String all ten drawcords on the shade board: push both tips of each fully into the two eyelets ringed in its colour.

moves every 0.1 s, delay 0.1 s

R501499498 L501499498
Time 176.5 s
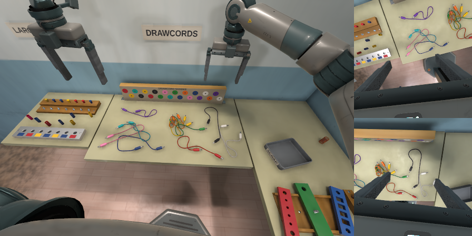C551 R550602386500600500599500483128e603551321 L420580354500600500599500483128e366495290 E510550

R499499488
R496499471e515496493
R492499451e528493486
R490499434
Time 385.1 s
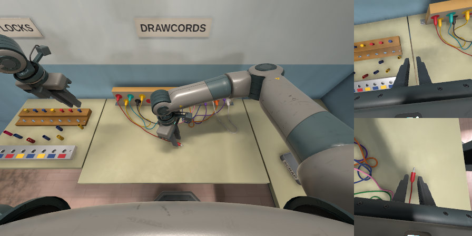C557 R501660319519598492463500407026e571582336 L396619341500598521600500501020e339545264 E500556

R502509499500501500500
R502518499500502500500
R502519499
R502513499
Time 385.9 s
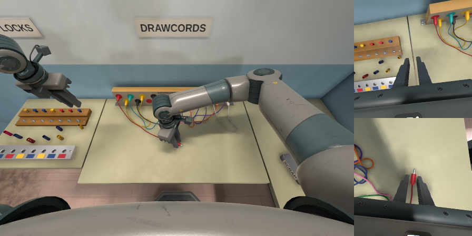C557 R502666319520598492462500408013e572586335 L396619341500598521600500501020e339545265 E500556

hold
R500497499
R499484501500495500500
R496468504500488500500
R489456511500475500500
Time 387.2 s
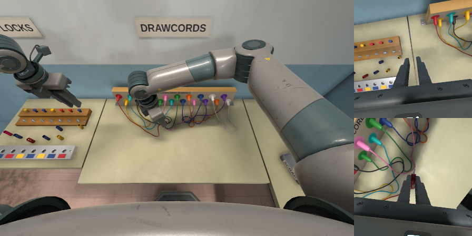C557 R482646340518598511556499417012e552564340 L396619341500598521600500501020e339545264 E500556

R459491542501450501500
R461496543501450501500
R465504544501451501500
R474518543501456500500
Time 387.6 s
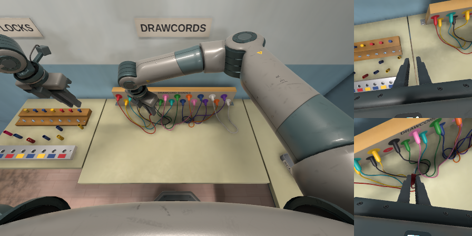C557 R468644354509598519591499460012e545560340 L396619341500598521600500501020e340545265 E500556

R483529540501462501500
R492534533501475501500
R497531524
R500521513
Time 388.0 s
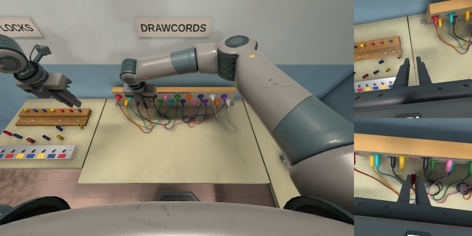C557 R462653367501598521600500498012e543565338 L396619341500598521600500501020e340545264 E500556

R501511505500499500500
hold
hold
hold
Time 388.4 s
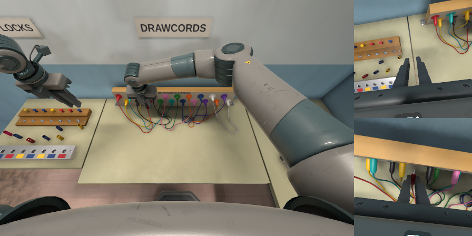C557 R462657369500598521600500500012e542567338 L396619341500598521600500501020e340545264 E500556

R502498503
R501498507
R501498510
R500499511
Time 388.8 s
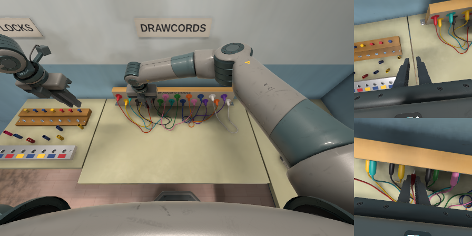C557 R462657371500598520600500500012e542567338 L396619341500598521600500501020e339545264 E500556

R501499514
R501499516
R501499520
R501499521
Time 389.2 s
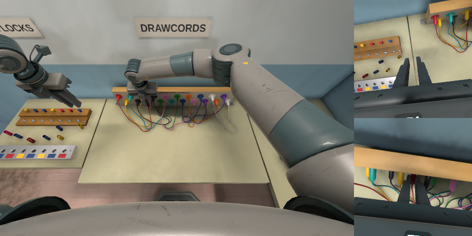C557 R462657375501598519600499500012e540568338 L396618342500598521600500501020e339545265 E500556

R501499519503499501500
hold
R501500516
hold
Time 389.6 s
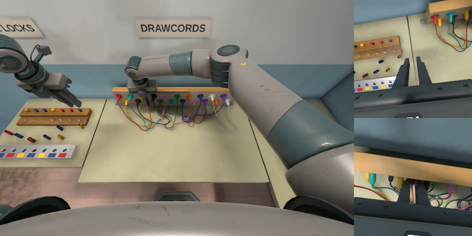C556 R461657377501598517600499501012e539568339 L396618342500598521600500501020e339546266 E500556

R501500514504500501500
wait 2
R500499508
R500499502
R500499499
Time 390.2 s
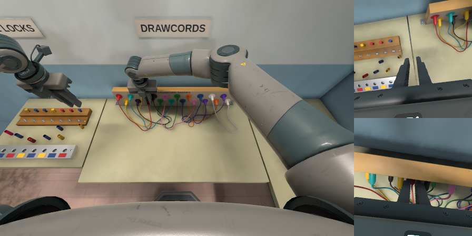C556 R462657377501598517600499501012e539568339 L396619343500598521600500501020e339546266 E500556

R500499497
R500498497
R500498497
hold
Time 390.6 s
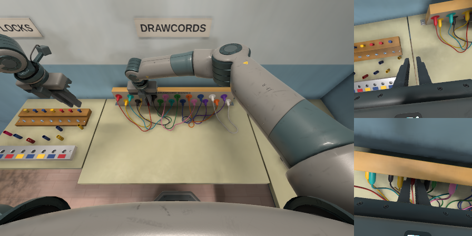C557 R462657375500598520600500501012e541567338 L396619341500598520600500501020e339545264 E500556

hold
hold
hold
R500498497501500500510
R500498496500500500505
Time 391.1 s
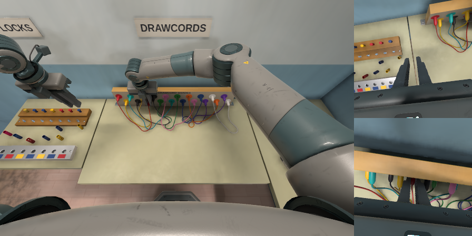C557 R462657375500598520600500501012e541567338 L396619341500598521600500501020e339545264 E500556

R500498497
hold
R500491495
R501479489
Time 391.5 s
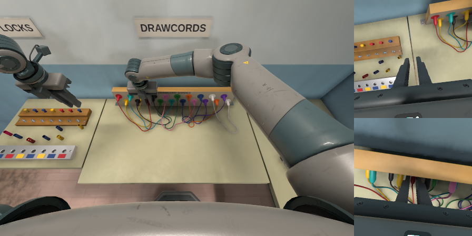C557 R462656375500598520600500500017e541567338 L396619341500598521600500501020e339545264 E500556

R502465477
R504455464
R507449455
R512446451500500500500
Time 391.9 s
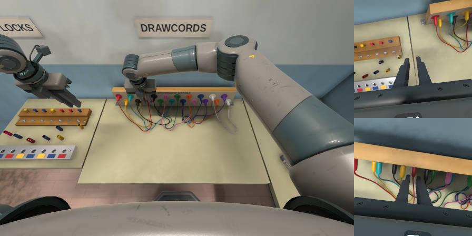C557 R462646367500598521600500501017e545558339 L396619341500598521600500501020e340545264 E500556

R516447454
R518449458
R517456466499500500540
R514465473499500500540
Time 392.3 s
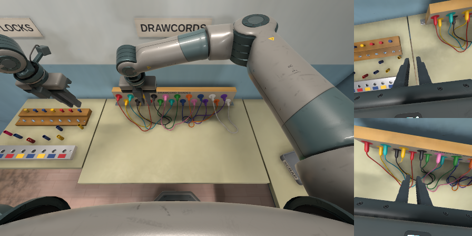C557 R466629353499598522600500501019e552547341 L396619341500598521600500501020e339545265 E500556

R510477482499500499528
hold
R503495495
hold
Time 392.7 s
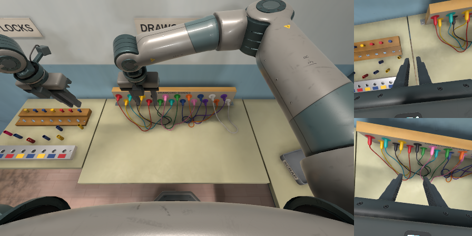C557 R469621347500598521600500501060e553543341 L396619341500598521600500501020e339545265 E500556

hold
hold
hold
hold
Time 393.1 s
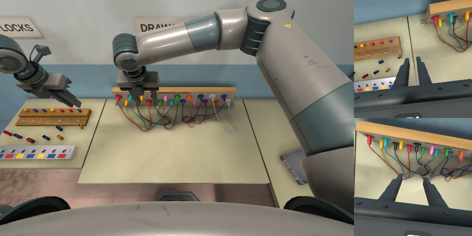C557 R469621347500598521600500501060e553543341 L396619341500598521600500501020e339545264 E500556

hold
hold
hold
hold
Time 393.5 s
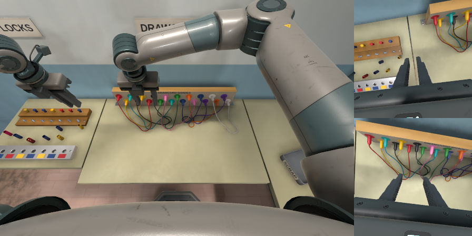C557 R469621347500598521600500501060e553543341 L396619341500598521600500501020e339545264 E500556

done
